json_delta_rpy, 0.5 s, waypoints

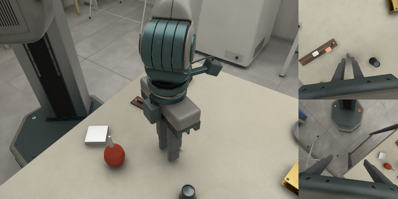R 512 102 194, 0 0 -100, 0 100 0, 128. L 569 530 20, 0 0 -100, 88 48 0, 25. Camera 893 512 474, -73 -4 -68, 1 100 -6

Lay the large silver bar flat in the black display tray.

{"right": {"position": {"x": 0.2, "y": 0.0, "z": -0.1}, "rotation": {"roll": 0.1, "pitch": 0.0, "yaw": 0.0}}, "left": {"position": {"x": 0.9, "y": 0.9, "z": -12.1}}}
